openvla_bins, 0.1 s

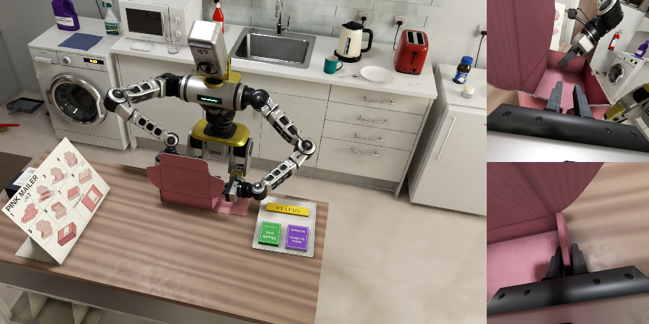R -339 108 1901, -14 98 14, -98 -16 13, 17. L -134 109 1863, -96 -6 28, 26 -62 74, 21. Base. Camera 1373, 3 -76 -65

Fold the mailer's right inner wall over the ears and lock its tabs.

127 130 125 128 128 128 39 128 128 128 128 128 128 51 128 128 128
